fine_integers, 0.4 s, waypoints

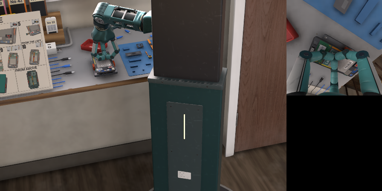R 217 407 27, 0 0 -100, -88 -48 0, 4, tips 0 -10 136, 9 5 137, -9 5 137. Base. Camera -1395 -237 979, 80 24 -55, 26 -96 -5
21690,40723,2709,-26997,16025,52,418,0,-967,13605,917,530,13665,-945,546,13659,0,0,0

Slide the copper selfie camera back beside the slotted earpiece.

21764,40714,3418,-26997,16028,51,0,0,-731,13420,480,287,13322,-483,289,13315,5,-1,-3
